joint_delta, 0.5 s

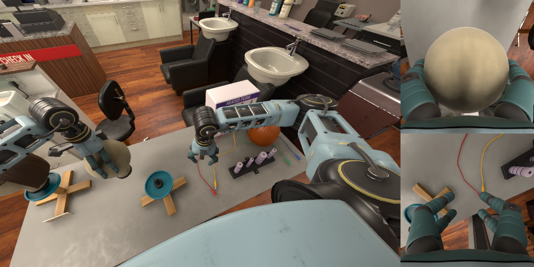R joints 68 50 -84 129 -108 90 20, 346 -135 209, 0 1 -100, -52 -85 -1, 42, tips 19 -29 131, 19 29 131, -19 29 131, -19 -29 131. L joints 77 51 -79 106 -98 93 65, 466 207 259, 1 1 -100, 98 19 1, 112, tips 19 73 126, 19 -75 126, -19 -76 125, -19 73 126. Torso joints 818. Base. Camera 123 -28 709, 55 -23 -80, -38 -92 0

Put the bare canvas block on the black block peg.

R498514499503499498490501t500500500i500500500m500501500r500500500 L574399544641602595505500t500479507i500530509m500534510r500469509 T501 B500500500
